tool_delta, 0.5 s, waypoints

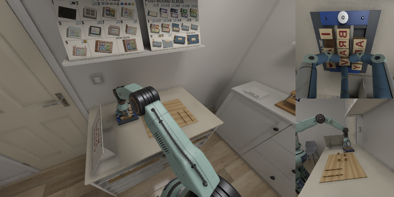R -208 672 573, -3 100 7, -13 7 -99, 25, tips 0 -21 133, 17 10 132, -18 10 133. Base. Camera 722, 0 65 76, 100 0 0

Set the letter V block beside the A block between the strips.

R499498506493504500486t500505497i494495496m508496495 B500500500
